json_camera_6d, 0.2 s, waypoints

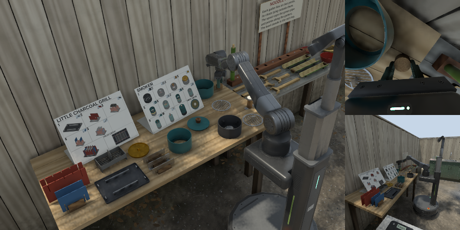R 337 -218 2394, 7 80 60, 40 -57 71, 43. Base. Camera 1331, -8 -80 -60
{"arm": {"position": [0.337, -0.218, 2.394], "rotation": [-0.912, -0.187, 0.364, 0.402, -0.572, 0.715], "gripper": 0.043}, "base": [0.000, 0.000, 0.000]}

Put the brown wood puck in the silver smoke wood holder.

{"arm": {"position": [0.333, -0.253, 2.361], "rotation": [-0.912, -0.187, 0.364, 0.402, -0.572, 0.715], "gripper": 0.033}, "base": [0.000, 0.000, 0.000]}
